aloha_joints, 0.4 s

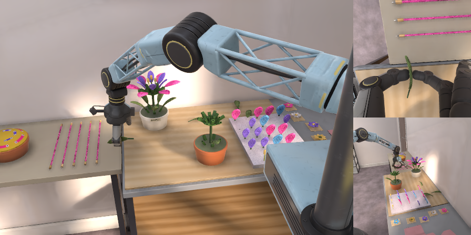R joints -48 79 -17 47 24 53 34, 738 621 79, 2 8 -100, 100 -6 2, 3, tips 0 -17 158, 30 117 163, 0 10 160, -30 120 161. Torso joints 666. Camera -433 467 864, 86 -6 -51, -9 -100 -3
[-0.844, 1.381, -0.302, 0.820, 0.425, 0.917, 0.599, 0.02, 0.000, -0.017, 0.158, 0.030, 0.117, 0.163, 0.000, 0.010, 0.160, -0.030, 0.120, 0.161, 0.666]

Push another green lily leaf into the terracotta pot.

[-0.789, 1.214, -0.220, 1.209, 0.374, 0.609, 0.175, 0.01, 0.000, -0.017, 0.158, 0.030, 0.123, 0.158, 0.000, 0.008, 0.159, -0.030, 0.121, 0.160, 0.666]
